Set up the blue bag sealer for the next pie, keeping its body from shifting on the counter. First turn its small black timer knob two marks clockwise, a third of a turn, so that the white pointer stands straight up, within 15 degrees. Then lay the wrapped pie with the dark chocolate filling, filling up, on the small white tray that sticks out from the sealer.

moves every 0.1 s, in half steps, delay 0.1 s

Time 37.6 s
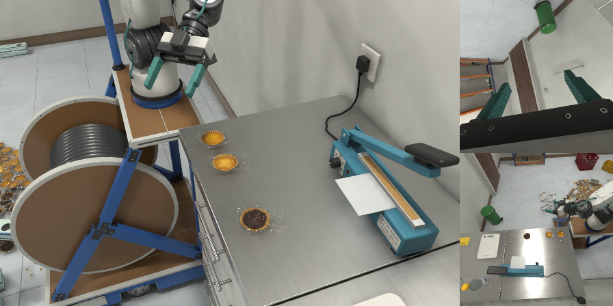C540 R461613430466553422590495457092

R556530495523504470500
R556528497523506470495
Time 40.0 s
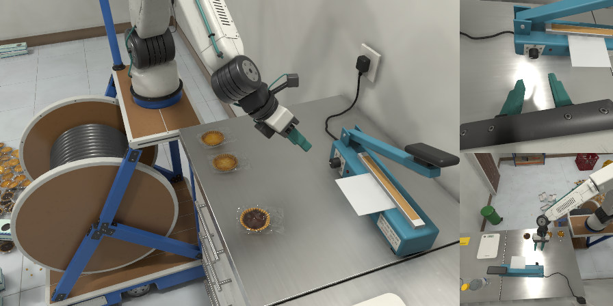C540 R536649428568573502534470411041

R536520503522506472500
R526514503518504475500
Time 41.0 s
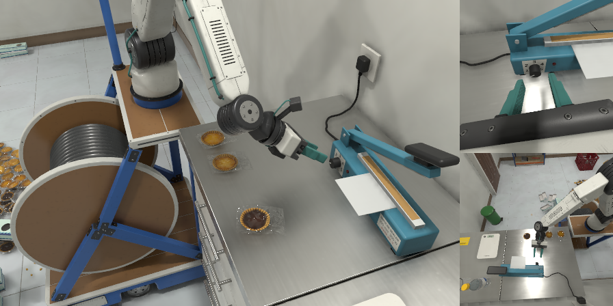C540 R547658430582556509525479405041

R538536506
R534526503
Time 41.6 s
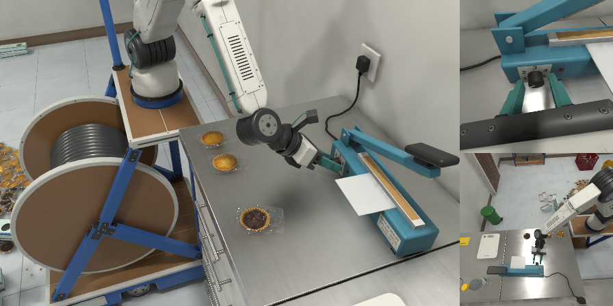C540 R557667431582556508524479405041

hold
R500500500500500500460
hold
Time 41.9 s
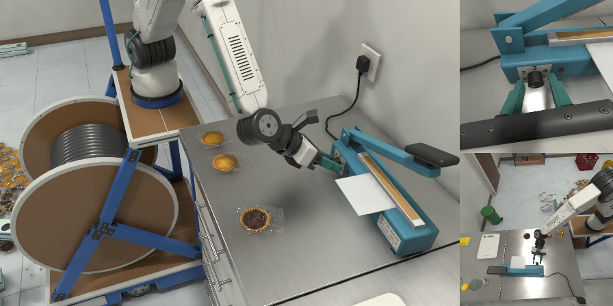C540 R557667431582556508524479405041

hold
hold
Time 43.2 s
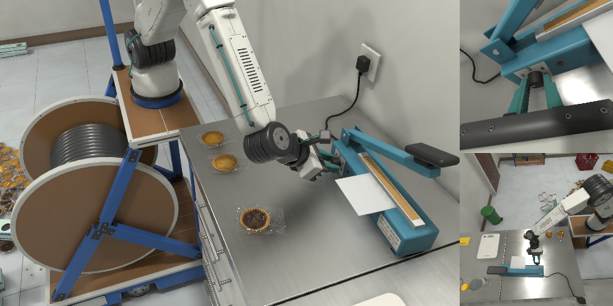C540 R557667432575555537523531408025

R500498500537500508500
R500498500535500507500
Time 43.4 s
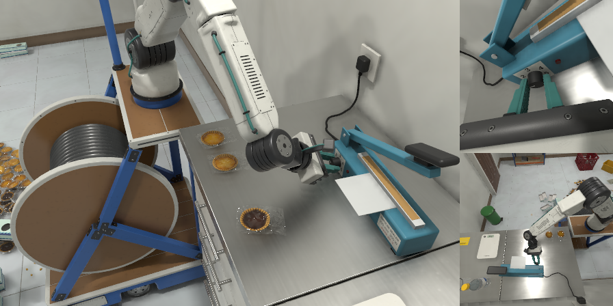C540 R557667432573552545522545413025

R500498500535500507500
R500498500537500508500
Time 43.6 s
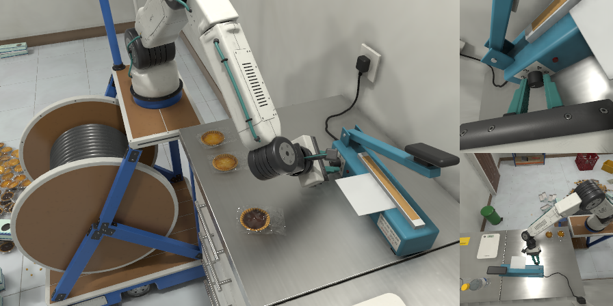C540 R557667432571548552520557420025

R500498500537502508500
R500498498527502506514
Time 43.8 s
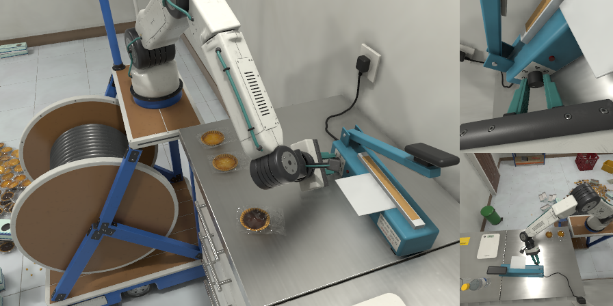C540 R557666432570542558518568429025

R500498498512500502500
hold
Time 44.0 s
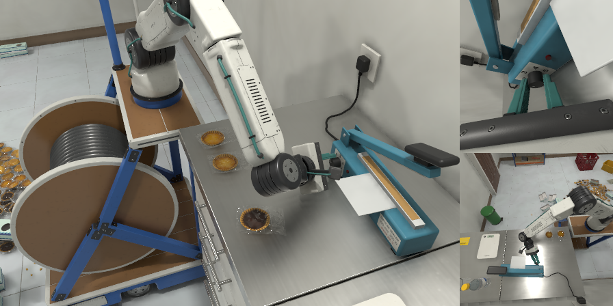C540 R557666432569540560517572433037

hold
R500500500492500498500
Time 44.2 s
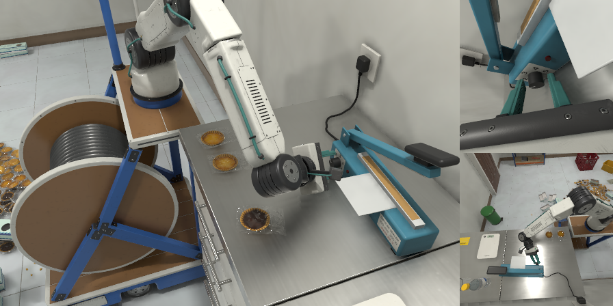C540 R557666432569540560517572433039

R500500500477500493500
R500500502467500491500
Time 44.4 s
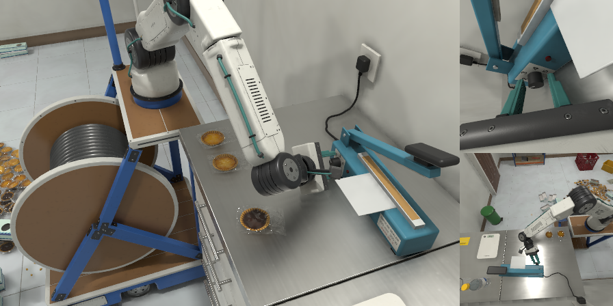C540 R557666432570543557519566427039

R500500500463500492500
R500500498463500492500
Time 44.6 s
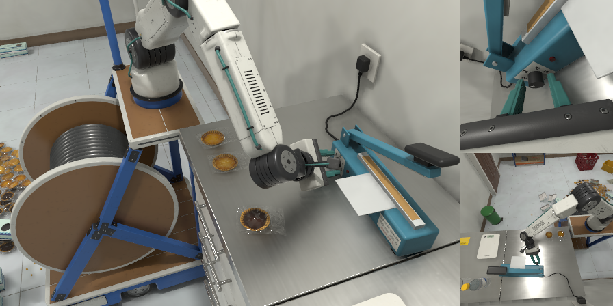C540 R557666432572548551521554419039

R500500500463500490500
R500500500463502490500
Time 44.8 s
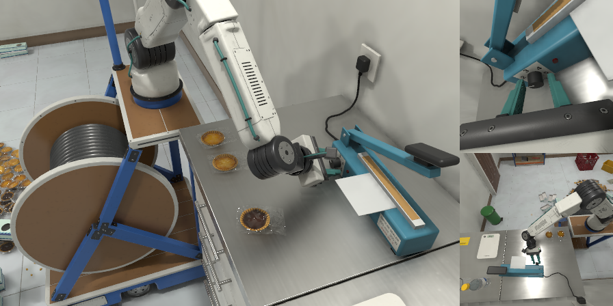C540 R557667431574552543523541412039

R500500500465500493500
R500500500465500493500
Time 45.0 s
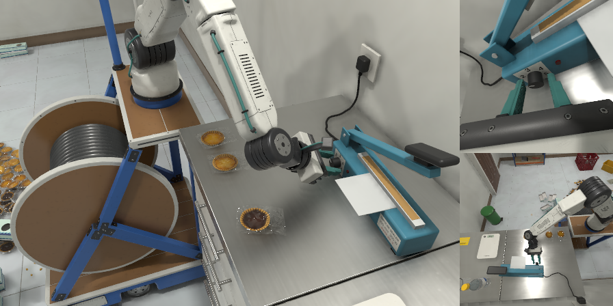C540 R557667431575555536524528407039

R500500500463500490500
R498498498463500490500
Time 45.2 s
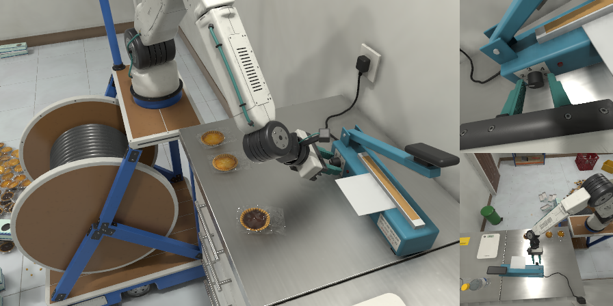C540 R557667431578557528525514404039

R498500498465500493500
R500500500465500493500
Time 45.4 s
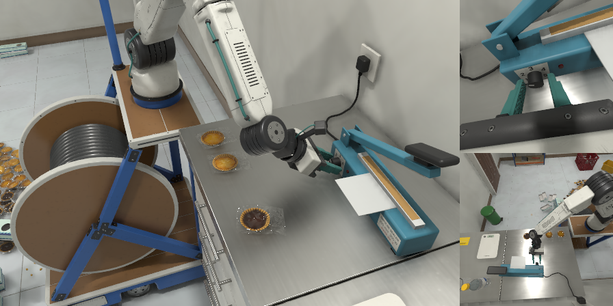C540 R557666431579558520525499403039

R502500500465500491500
R500498500473502492500
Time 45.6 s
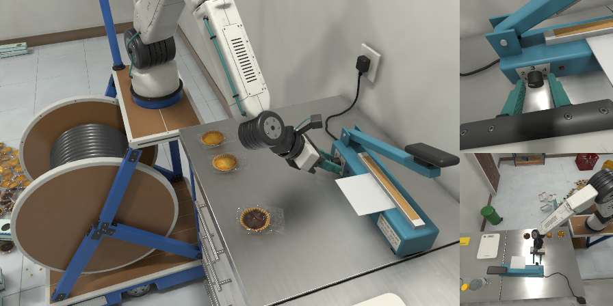C540 R557667431581557512525485404039

R498500500486502497500
hold
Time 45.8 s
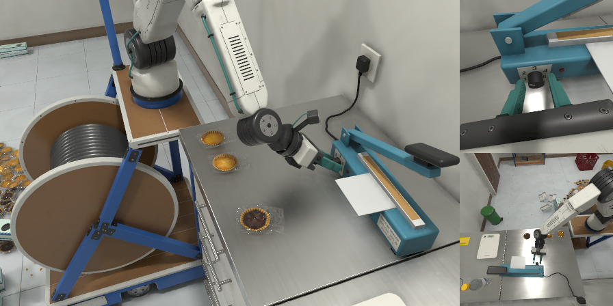C540 R557667431582556509524480405039

hold
R500498500500500500461
hold
R500500500
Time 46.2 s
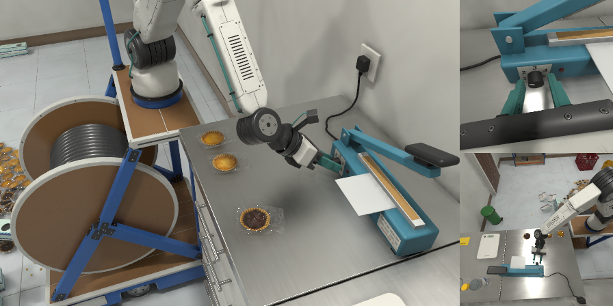C540 R557666431582556508524479405039

hold
hold
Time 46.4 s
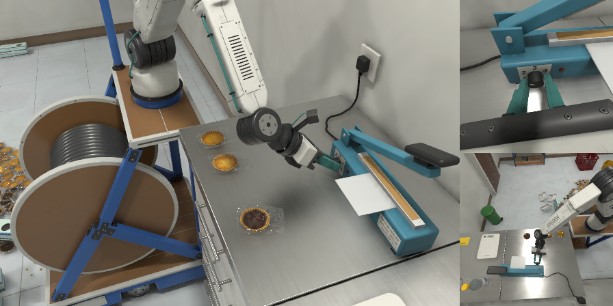C540 R557667431582556508524479405025

hold
R500500500510500502500
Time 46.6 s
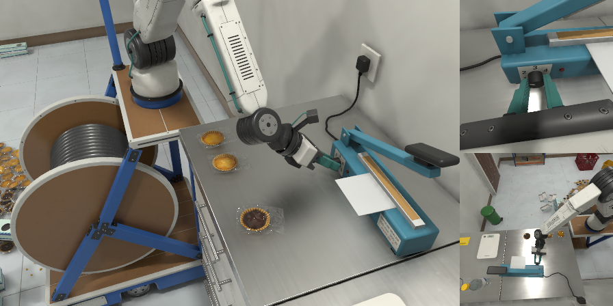C540 R557667431582556508524479405025

R500500500523500505500
R500500500533500507500
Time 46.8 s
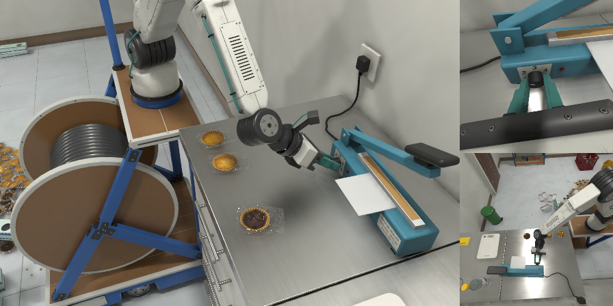C540 R557667431581557513524488404025

R500500500535500507500
R500500500535500509500
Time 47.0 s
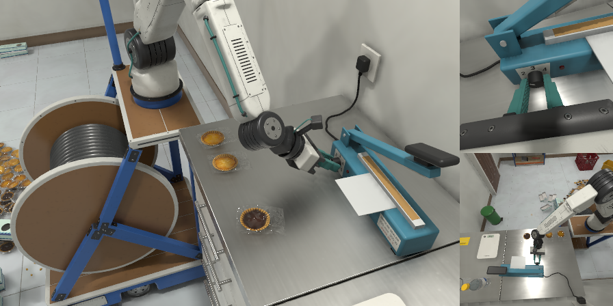C540 R557667431580557519524499403025

R500500500537500510500
R500500500537500508500
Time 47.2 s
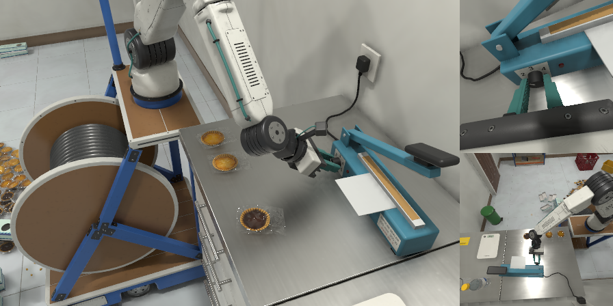C540 R557667431577557529524517404025

R500498500535500507500
R500498500535500507500
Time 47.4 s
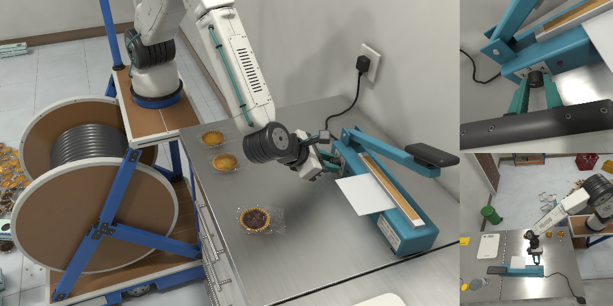C540 R557667432575555537523531408025

R500498500537500508500
R500498500537500508500
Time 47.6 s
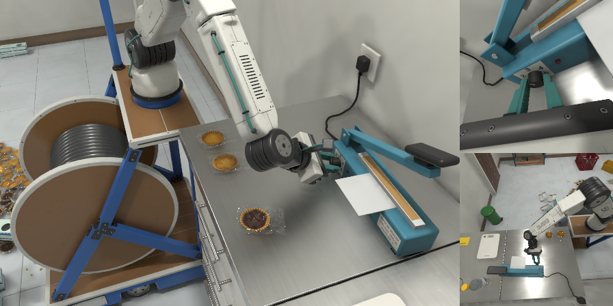C540 R557667432573552545522544413025

R500498500535500507500
R502498500535500507500
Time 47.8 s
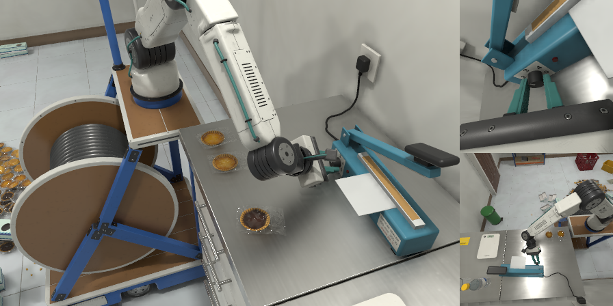C540 R557666432571547552520557420025

R502498500535500507500
R500498500527500506500
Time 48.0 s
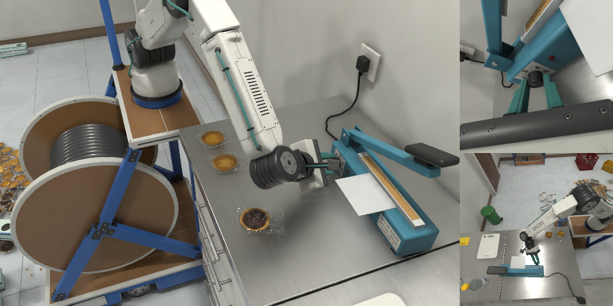C540 R557666432570542558518568429025

R500498500514500503500
hold
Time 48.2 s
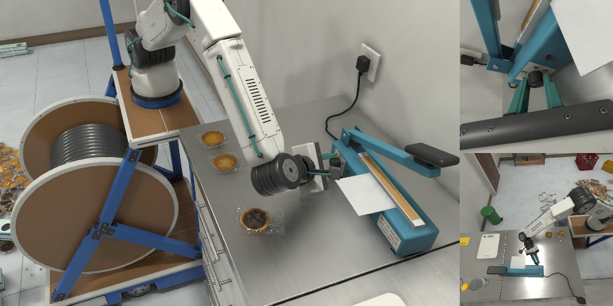C540 R557666432569540561517572433025

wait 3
R500500500500500500516
hold
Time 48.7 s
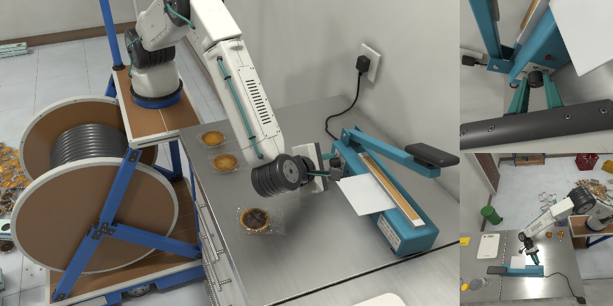C540 R557666432569540561517572433025

hold
hold
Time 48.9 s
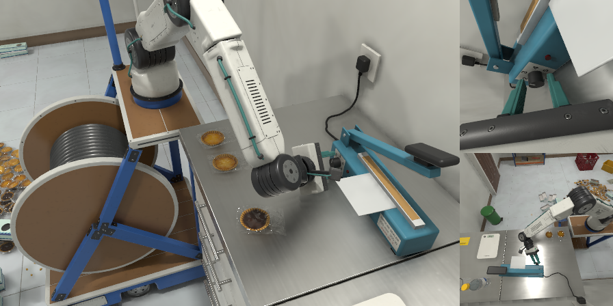C540 R557666432569540561517572433041

R493496494
R481490484
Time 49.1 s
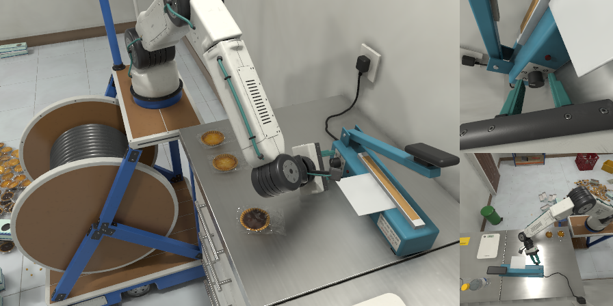C540 R556666432569540561517572433041

R461484469494502501500
R446482458483502505500
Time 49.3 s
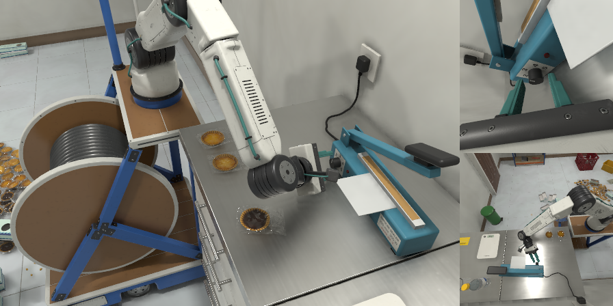C540 R552664428569541559516571432041

R435482451474502507500
R429486450471502510500
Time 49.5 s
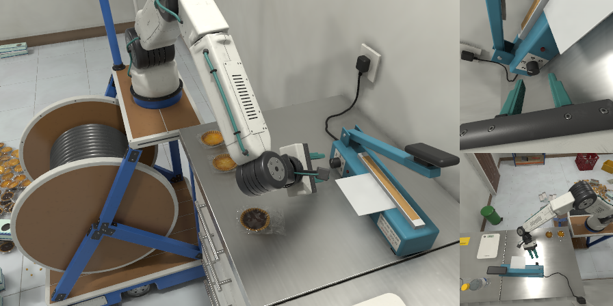C540 R545662423569548554514564425041

R427490450469500512500
R427492450467500509500
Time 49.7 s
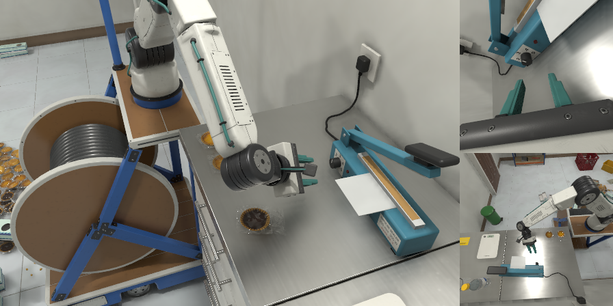C540 R539662418567555550512558419041

R424492451465502509511
R424492453465502511500
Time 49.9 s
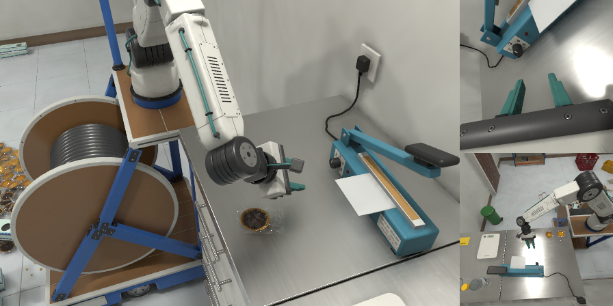C540 R530661413565563542510548413041

R424494453467502511522
R424494453467502511500
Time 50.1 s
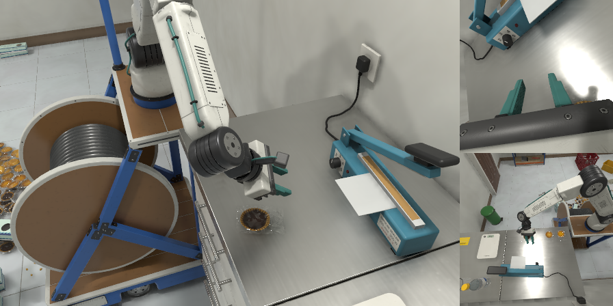C540 R522660407563571532508536407041

R422494451467502511531
R424498451467502509500
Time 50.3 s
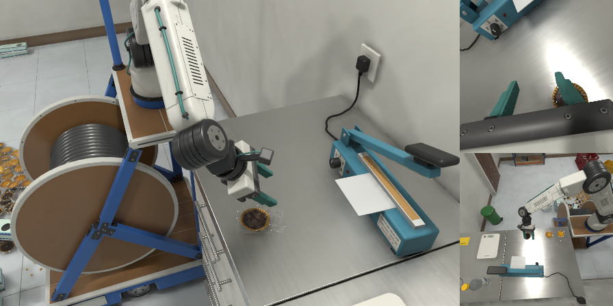C540 R511659401559578520505521402074

R435504458469502510511
R458512469471502510500
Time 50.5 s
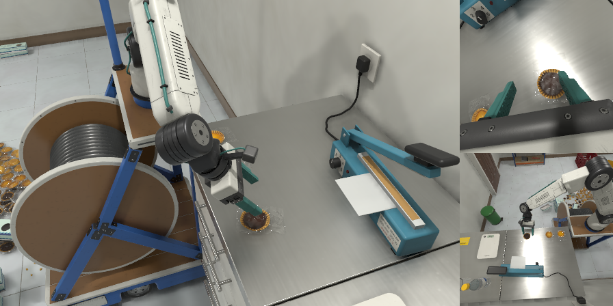C540 R503660396557582510504510401085

R478514479478502506500
R491506492491500502500
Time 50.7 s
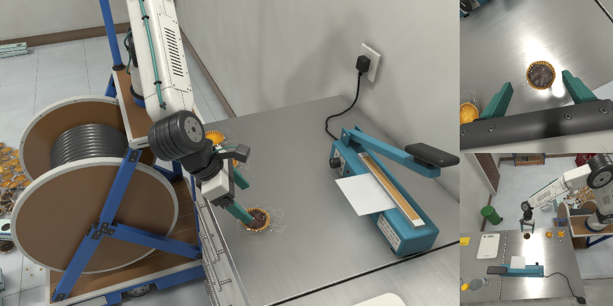C540 R500661393555583502503501400085

hold
hold
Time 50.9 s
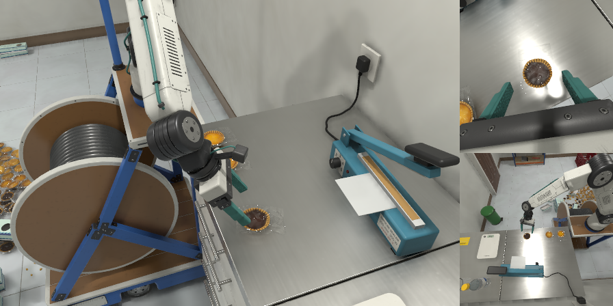C540 R500661393555584502503500400085

hold
R512520501
R523540499
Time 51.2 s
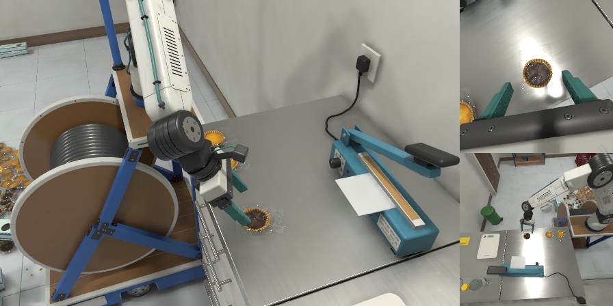C540 R500662393555584502503500400085

R527544499
R524536501
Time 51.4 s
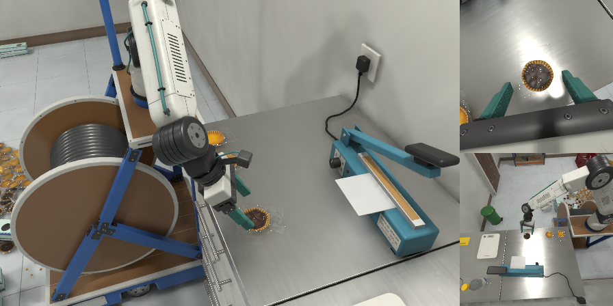C540 R503666393555584502503500400085

R520530500
R513520499
